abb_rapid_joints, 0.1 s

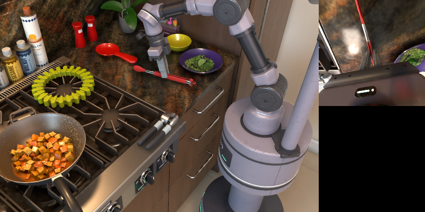R joints 34 27 88 -30 94 -34, 378 -248 957, -21 11 -97, -48 -88 0, 11. Torso joints 20. Camera 555 896 1809, -10 -74 -67, -99 13 0
MoveAbsJ [34.5,26.8,88.4,-29.9,94.1,-33.7], vmax, fine, tool0;
g_MoveTo 11.3;
Set_torso [20.4];

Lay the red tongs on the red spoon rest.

MoveAbsJ [34.1,27.2,89.5,-28.7,91.7,-32.8], vmax, fine, tool0;
g_MoveTo 5.4;
